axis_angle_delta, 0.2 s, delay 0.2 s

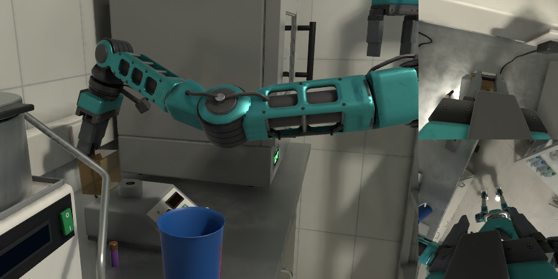R 283 22 387, 0 0 -100, 0 -100 0, 94. L 545 629 190, 26 26 -93, 70 -71 0, 30. Camera -340 798 433, 85 -45 -26, -47 -88 0

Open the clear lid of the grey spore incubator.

right position: 0.0 0.0 0.0; rotation: -0.26 0.96 0.07 0.1
left position: 0.3 0.3 -0.2; gripper: 0.0
